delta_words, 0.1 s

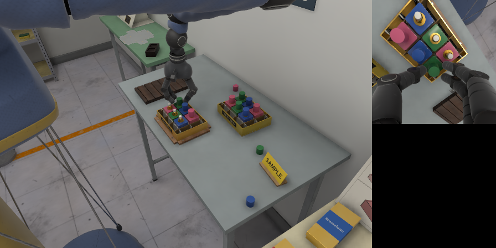R -82 657 942, -6 100 1, -96 -6 28, 33, tips 0 -28 176, 15 28 178, -15 28 177. Base. Camera 748, -5 65 76, 100 8 0

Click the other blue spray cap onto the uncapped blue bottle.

R right 1 up 2 open 6t500494501i500505501m500505501
